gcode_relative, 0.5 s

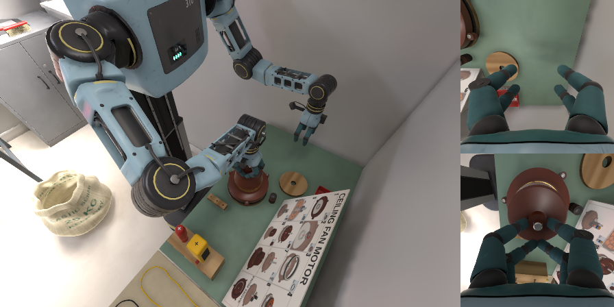R 341 -59 938, 0 1 -100, 100 0 0, 24, tips 18 -19 131, 19 21 131, -19 7 127, -19 -7 127. L 485 189 952, 0 0 -100, 18 98 0, 60, tips 18 38 131, 19 -39 131, -19 -38 131, -19 38 131. Base. Camera 475 -452 1583, -28 54 -79, 90 43 -2

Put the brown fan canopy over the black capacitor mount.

T1 G91 G1 X0.0 Y0.0 Z0.0 A0.0 B0.0 C0.0 S51.3
T1 M100 (thumb) 0.0 -15.8 0.7
T1 M100 (index) 0.0 15.2 0.8
T1 M100 (middle) 0.0 24.1 4.1
T1 M100 (ring) 0.0 -24.1 4.1
T2 G91 G1 X0.0 Y0.0 Z0.0 A0.0 B0.0 C0.0 S60.0
